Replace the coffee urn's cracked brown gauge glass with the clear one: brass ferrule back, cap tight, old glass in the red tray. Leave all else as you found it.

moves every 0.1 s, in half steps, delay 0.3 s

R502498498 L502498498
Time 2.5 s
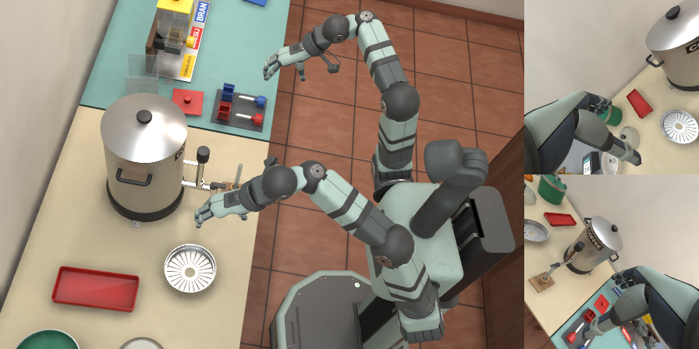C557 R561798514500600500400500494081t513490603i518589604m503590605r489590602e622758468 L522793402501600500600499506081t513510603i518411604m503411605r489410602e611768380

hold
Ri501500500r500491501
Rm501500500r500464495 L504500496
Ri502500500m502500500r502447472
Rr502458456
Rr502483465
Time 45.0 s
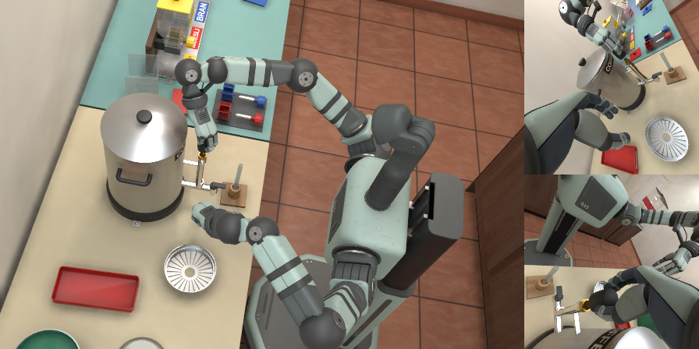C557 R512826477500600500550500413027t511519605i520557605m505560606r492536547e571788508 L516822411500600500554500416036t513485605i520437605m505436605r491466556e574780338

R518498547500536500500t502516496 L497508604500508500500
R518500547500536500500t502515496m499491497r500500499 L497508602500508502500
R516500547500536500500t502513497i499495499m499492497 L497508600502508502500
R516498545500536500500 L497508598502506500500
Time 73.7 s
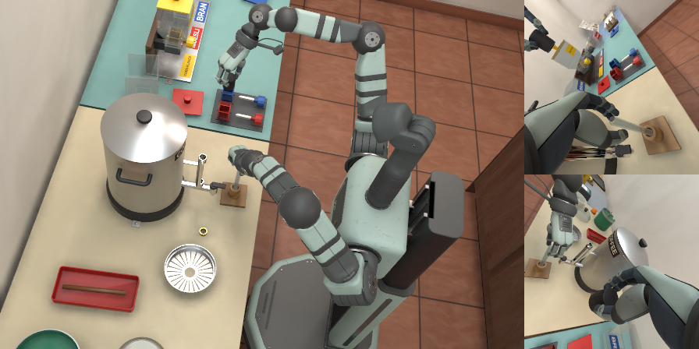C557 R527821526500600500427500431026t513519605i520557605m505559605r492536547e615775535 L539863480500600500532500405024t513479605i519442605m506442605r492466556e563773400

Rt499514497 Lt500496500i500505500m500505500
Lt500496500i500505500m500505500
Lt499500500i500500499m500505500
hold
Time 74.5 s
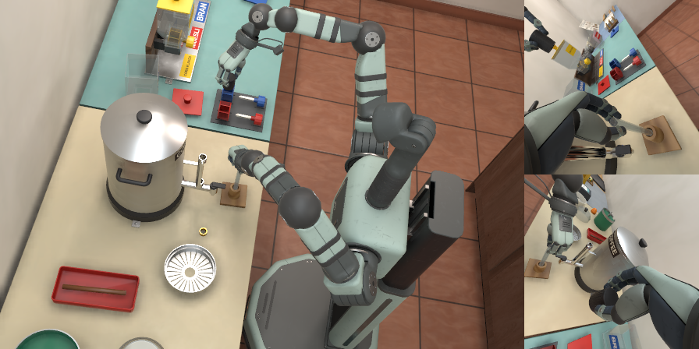C557 R527821526500600500427500431026t512519605i520557605m505559605r492536547e615775535 L539863480500600500532500405010t512474605i520450605m506453606r492466556e563773400

hold
hold
L502482498
Rt501513497 L502462498
L502444498
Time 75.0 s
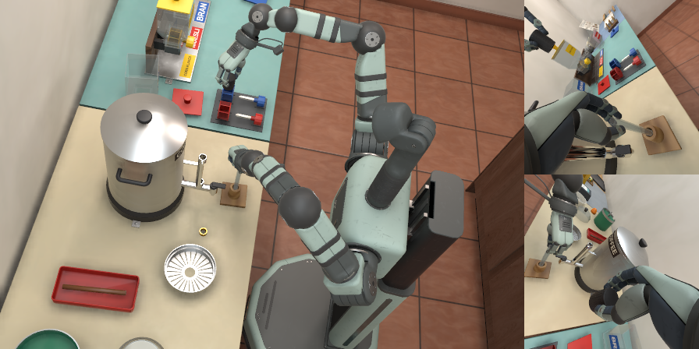C557 R527821526500600500427500431026t512519605i520557605m505559605r492536547e615775535 L539863480500600500532500405008t512472604i520450605m505452605r492466553e563773400

L502430498
L504422498
L512424497
L538432492
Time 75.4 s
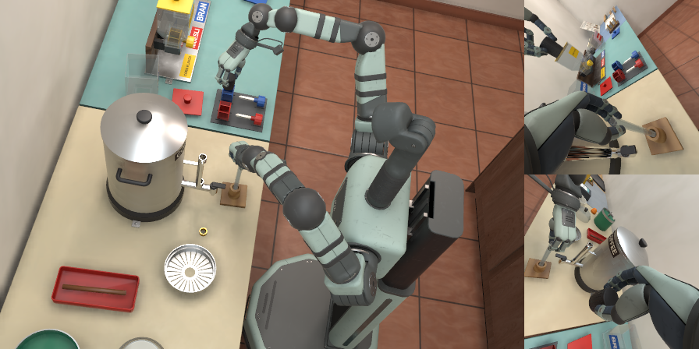C557 R527821527500600500427500431026t512519605i520557605m505559605r492536547e615775535 L539856480500600500533500405008t513472604i520450605m505453605r492466553e566770398

L567442487e542474472
L581446486500498500500e536480468
L575444488e520488465
L536430492500498500500e505496472
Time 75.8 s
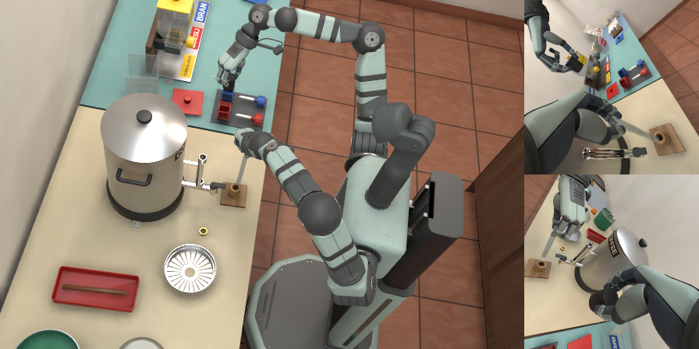C557 R527821526500600500427500431026t512519605i520557605m505559605r492536547e615775535 L542840479500600500533500405008t513472604i520450606m505453605r492466553e573765393

L492416496500498500500e505496486
L460416500500498500500e504498500
L442420503500498500500e499500514
L436424505498498500500e497504524
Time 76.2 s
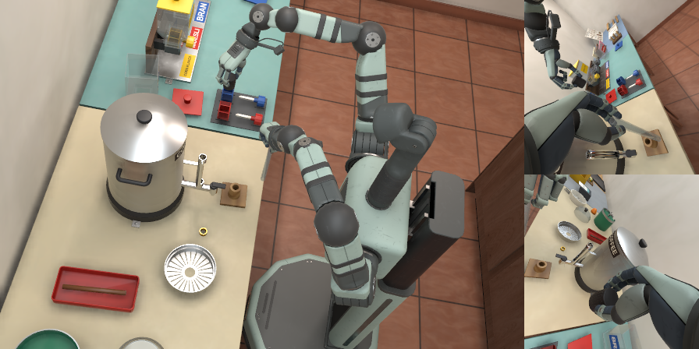C557 R527821526500600500427500431026t512519605i520557605m505559605r492536547e614775534 L556827477500600501534500406008t513472604i520450606m505453605r492466553e579762385

L434426503500496502500e494506532
L428436498500496502500
L418448494
L408468489500498500500
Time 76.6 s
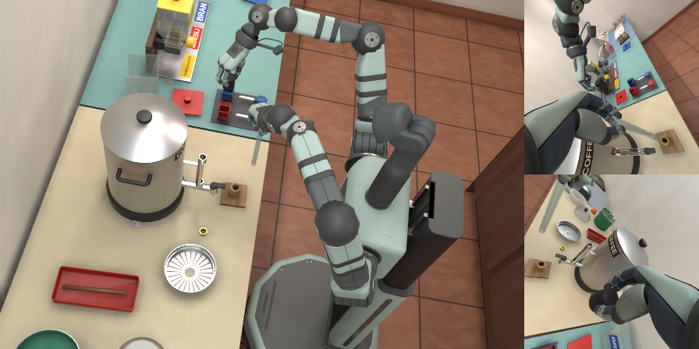C557 R527821526500600500427500431026t512519605i520557605m505559605r492536547e614775535 L544809478501600500535500406008t513472604i520450606m505453605r492466553e579761387

L407488485500496500500
L415504482502496502500
L431516484502496502500
L461524488
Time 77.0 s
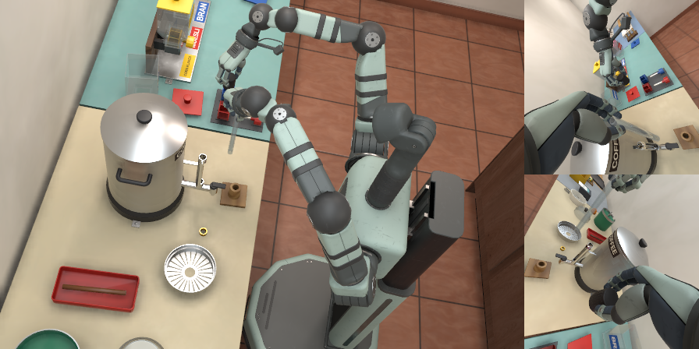C557 R527821526500600500427500431026t512519605i520557605m505559605r492536547e614775534 L526798477501600500537500407008t513472604i520450606m505453605r492466553e575765395

L486528493
L500518496
hold
hold
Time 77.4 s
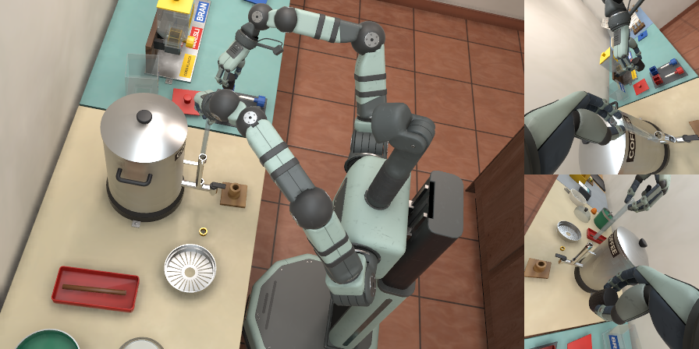C557 R526821526500600500427500431026t512519605i520557605m505559605r492536547e615775534 L511802475500600500540500408008t513472604i520450606m505453605r492466553e568769398

hold
hold
hold
hold
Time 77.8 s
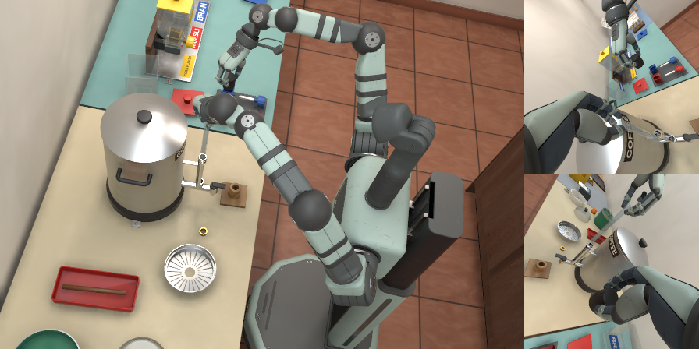C557 R527821526500600500427500431026t512519605i520557605m505559605r492536547e615775535 L511804475500600500540500408008t513472604i520450606m505453605r492466553e568769397

hold
hold
hold
hold
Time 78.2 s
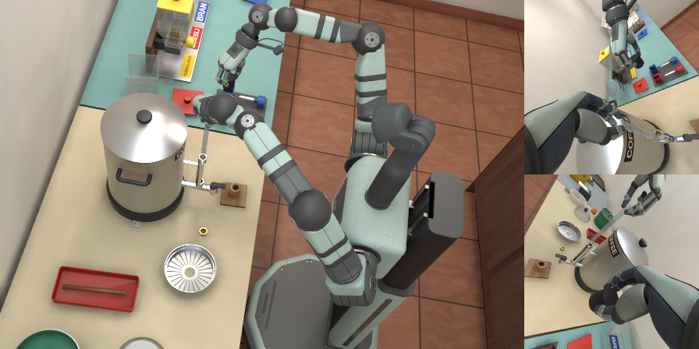C557 R527821526500600500427500431026t512519605i520557605m505559605r492536547e615775534 L511804475500600500540500408008t513472604i520450606m505453605r492466553e568769397

L502502504
L501504510
L501508512
L501510510
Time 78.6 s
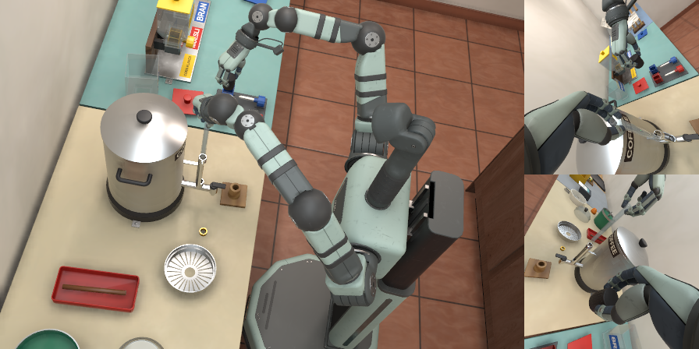C557 R527821526500600500427500431026t512519605i520557605m505559605r492536547e615775534 L511804475500600500540500408008t513472604i520450606m505453605r492466553e568769397

L502512504
L502514498
L502516496
L502514496
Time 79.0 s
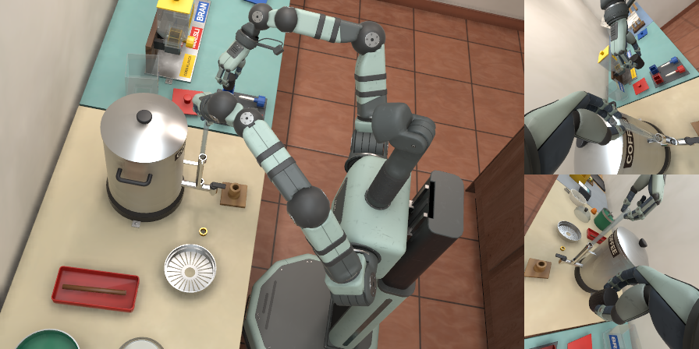C557 R527821527500600500427500431026t512519605i520557605m505559605r492536547e615775534 L511806478500600500540500408008t513472604i520450606m505453605r492466553e567770400

hold
hold
hold
hold
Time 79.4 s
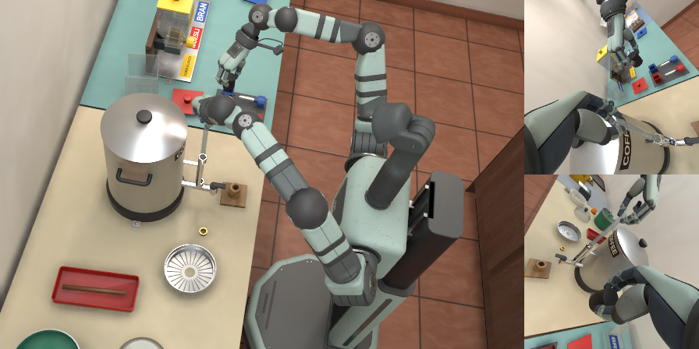C557 R527821526500600500427500431026t512519605i520557605m505559605r492536547e615775534 L511809478500600500540500408008t513472604i520450606m505453605r492466553e567771399

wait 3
Rt502514497m501492498 L503514490504500500500
L505532486506500500500
L505544482506500500500
L505550484506500500500
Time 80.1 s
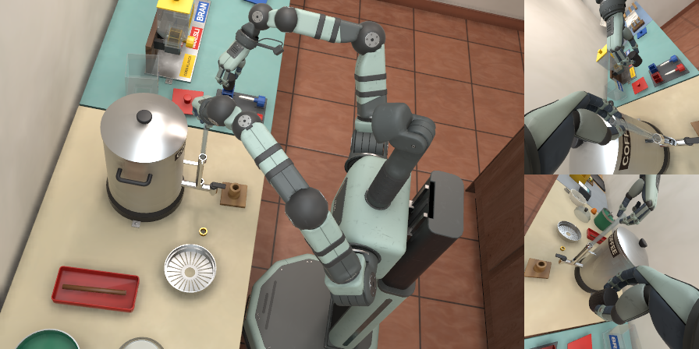C557 R527821527500600500427500431026t512519605i520557605m505559605r492536547e615775534 L511810478500600500540501408008t513472604i520450606m505453605r492466553e566771399

Rt500513497 L503560490
Rt500512497m499493497 L502568496502500500500
L502572498
L502570498e472522497
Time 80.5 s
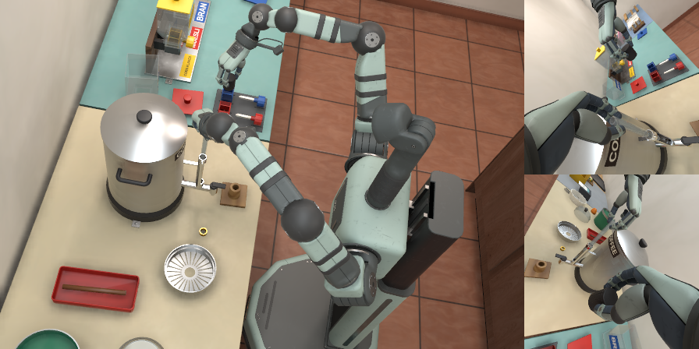C557 R527821526500600500428500431026t514519605i520557605m506559605r492536547e615775534 L511820475500600505540505408008t513472604i520450606m505453605r492466553e564771392

Rt501513497m500492498 L502564496
Rt501515496i499495499 L502554496
L502540496
Rm500491497 L502528498t500497500
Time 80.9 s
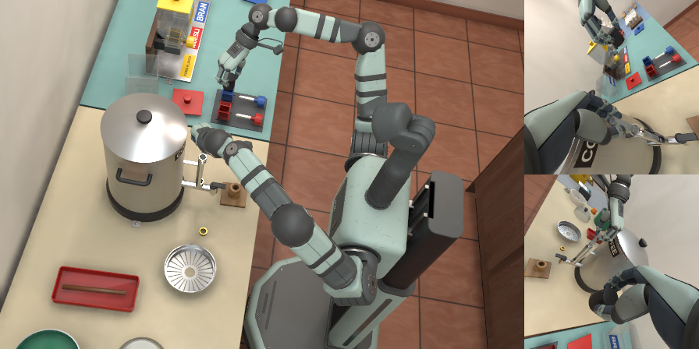C557 R527821527500600500427500431026t513519605i520557605m505559605r492536547e615775535 L511836475500600505540505409008t513472604i520450606m505453605r492466553e559774390

L504514498t500499500i500501500
Rt500514497 Lt500501500i500499500m500499500
hold
Lt501501500i500499500m500499500
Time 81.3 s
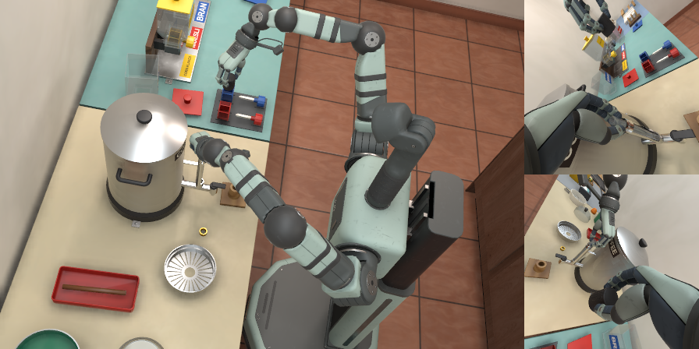C557 R527821526500600500427500431026t514520604i520558605m506560605r492536547e615775535 L511844475499600505540505408008t512472605i520450606m505453605r492466553e556777390

Rt500513497m500492497 Lt500502500i500499500m500498500
Lt500504500i500497500m500496500
Lt500507500i500493500m500490500r500500501
Ri499496499 Lm500491500r500500502
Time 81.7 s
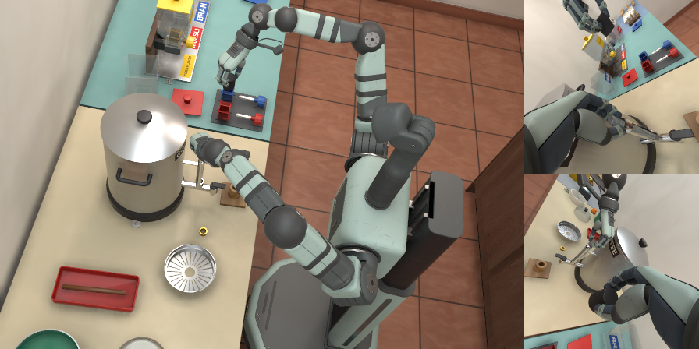C557 R527821526500600500427500431026t513520605i520558605m506559605r492536547e615775535 L511844475500600505540505408010t512473605i521449606m505451605r492466553e556777390

hold
Li499498500
hold
hold
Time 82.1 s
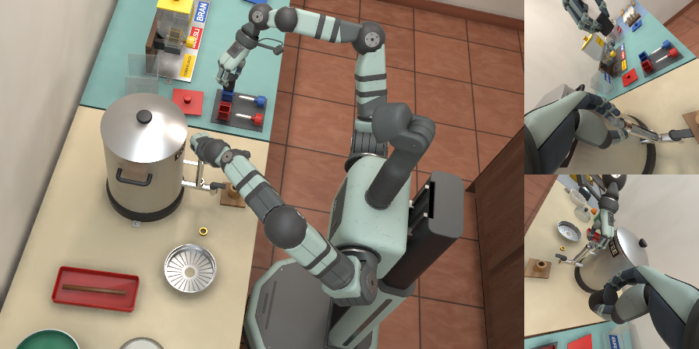C557 R527821526500600500427500431026t513519605i520558605m506559605r492536547e615775535 L511844475500600505540505408025t512479605i521443606m505442605r492466554e556777390

Lm500501500
hold
Lr500500501
hold
L500496498
L500482498
L502464496
L504446494
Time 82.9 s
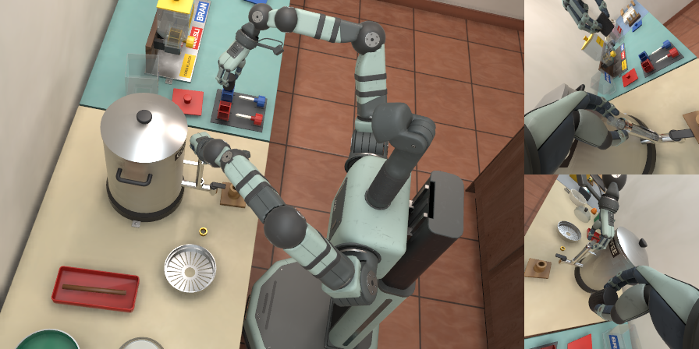C557 R527821526500600500427500431026t513520605i520558605m506559605r492536547e615775535 L511844475500600505540505408026t512480605i520441606m505442605r492466556e556777390

L505438488t500501500i500499500m500498501
L510448460500494500500t500505500i500495500m500495501
L516464431498490500500m500495500
L521484411498488500500
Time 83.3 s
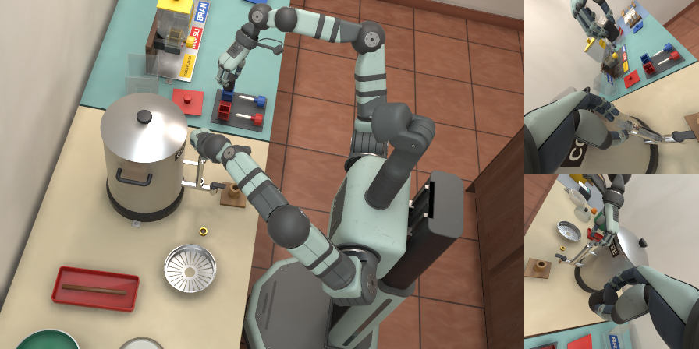C557 R527821527500600500427500431026t513520605i520558605m506559605r492536547e615775535 L511837475500600505540505409026t512480605i520441606m505442605r492466556e558775390

L523502403498486500500
L521530411498484498500
L516556429498484498500e501508446
L510578454498484500500e483518471
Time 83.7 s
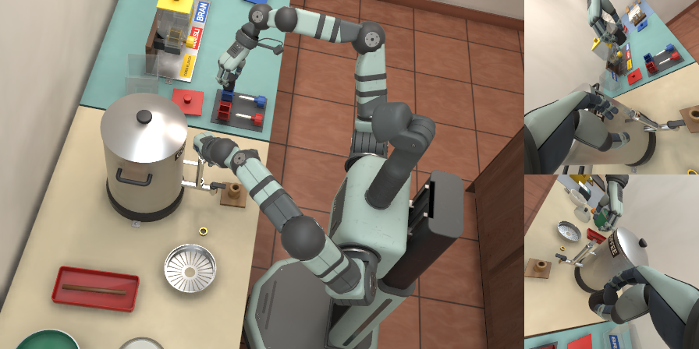C557 R527821526500600500428500431026t513520605i520558605m506559605r492536547e615775535 L514830462499600504546504411035t512484605i520437606m505437605r492466556e565769379

L505592476498486500500e474520497
L505600486498488498500e465524514
L505600490498488500500e461526520
L505598490498486500500
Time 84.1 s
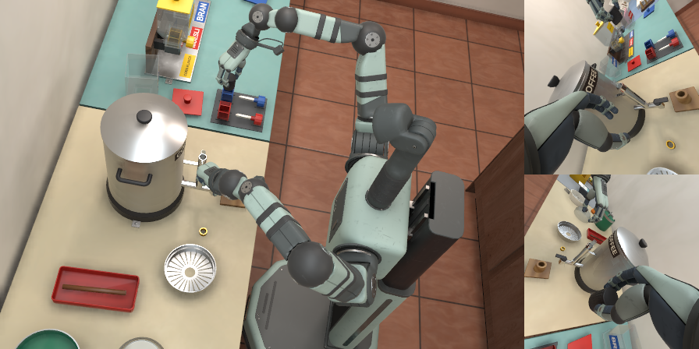C557 R527821526500600500427500431026t513520605i520558605m506559605r492536547e614775535 L517841447499600503556503417036t512485605i520436606m505436605r492466556e566770367

L503598490498486500500
L503598490500488500500
L503598490500488500500
L502592492500490500500
